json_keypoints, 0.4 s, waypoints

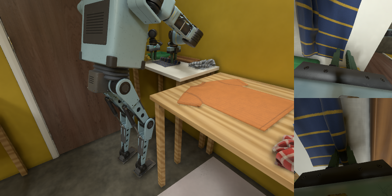R 483 -60 816, 0 1 -100, 97 -25 0, 22. L 421 106 831, 0 0 -100, -96 27 0, 19. Base. Camera -597 -796 1127, 63 63 -44, 69 -73 -6
{"right": {"points": [482.8, -60.4, 936.4, 462.4, -54.4, 816.4, 503.4, -65.2, 816.4]}, "left": {"points": [421.0, 105.8, 951.3, 401.9, 111.3, 831.4, 439.3, 101.0, 831.3]}, "base": [0.0, 0.0, 0.000]}

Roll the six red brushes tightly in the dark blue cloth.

{"right": {"points": [483.0, -60.4, 936.4, 462.9, -54.5, 816.4, 503.3, -65.1, 816.4]}, "left": {"points": [421.4, 105.8, 948.8, 402.0, 111.4, 828.9, 439.5, 101.0, 828.7]}}
